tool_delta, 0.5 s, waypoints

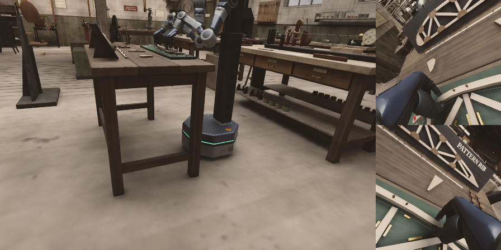R -248 150 2013, 0 100 0, -97 0 -24, 2, tips 15 34 124, 16 57 125, 7 45 62, -10 42 56, -22 42 51. L -136 149 1729, 0 100 0, 77 0 64, 2, tips 15 -33 124, 16 -56 126, 6 -45 63, -10 -43 56, -22 -42 51. Base. Camera 1067, 2 40 92, 100 -5 0

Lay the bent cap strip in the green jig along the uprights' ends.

R500505511500500501498t502519493i503481492r500500500l501499500 L502492512500500501498t505478492i504521491m500500500r500500500l500500500 B500500500
